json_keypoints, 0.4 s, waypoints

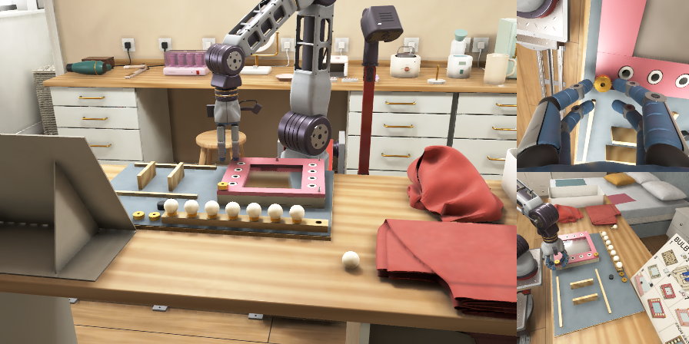R 550 -190 868, -1 0 -100, 98 19 -1, 28, tips 18 -22 147, 18 22 147, -18 22 146, -18 -22 147. Base. Camera 1786 86 1314, -92 -15 -37, -15 99 -2
{"arm": {"points": [550.3, -189.9, 988.0, 525.8, -194.7, 868.2, 573.3, -185.5, 867.9], "thumb": [18.3, -22.1, 146.8], "index": [18.4, 22.3, 146.8], "middle": [-18.4, 21.7, 146.5], "ring": [-18.4, -21.9, 146.6]}, "base": [0.0, 0.0, 0.000]}

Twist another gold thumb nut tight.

{"arm": {"points": [564.9, -178.9, 988.1, 553.8, -201.1, 868.2, 573.7, -157.1, 868.0], "thumb": [18.3, -22.7, 146.8], "index": [18.4, 22.0, 146.8], "middle": [-18.4, 21.4, 146.8], "ring": [-18.4, -21.6, 146.7]}, "base": [0.0, -0.1, 0.000]}
